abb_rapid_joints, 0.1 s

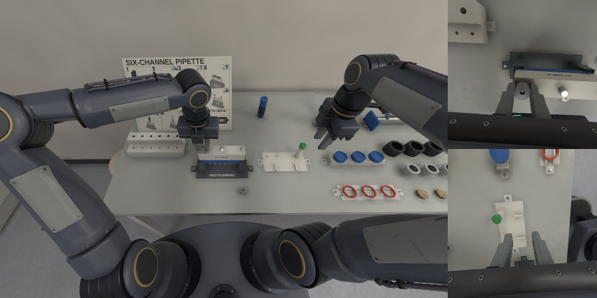R joints -9 -4 -16 106 -22 77 -87, 340 -332 977, 0 0 -100, -100 9 0, 30. L joints 7 38 60 100 -45 82 -120, 384 30 933, 0 0 -100, -13 -99 0, 23. Torso joints 406. Base. Head -6 55. Camera 43 -8 1408, 56 -6 -82, -10 -100 0
T_ROB_R: MoveAbsJ [-8.7,-4.1,-15.5,105.7,-21.5,76.9,-86.8], vmax, fine, tool0;
T_ROB_R: g_MoveTo 29.9;
T_ROB_L: MoveAbsJ [6.8,37.8,60.3,100.4,-44.8,82.3,-119.7], vmax, fine, tool0;
T_ROB_L: g_MoveTo 22.6;
Set_torso [405.6];
Set_base [0.0,0.0,0.0];
Set_head [-5.6,55.3];

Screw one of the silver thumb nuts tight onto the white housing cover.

T_ROB_L: MoveAbsJ [8.5,39.9,63.5,100.6,-47.0,83.8,-135.8], vmax, fine, tool0;
T_ROB_L: g_MoveTo 32.6;
Set_base [0.1,-0.1,0.0];
